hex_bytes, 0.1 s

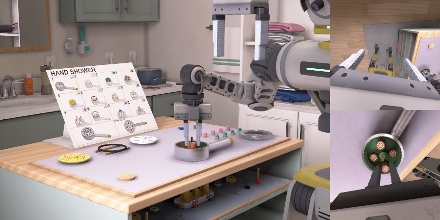R 84 375 1535, 1 100 0, 100 -1 5, 24. L 144 65 999, 0 100 0, -54 0 84, 110. Base. Camera 442, 0 18 98, 100 0 0

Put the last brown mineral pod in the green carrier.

8007FD853800800800D6E800800800800800800000800800800
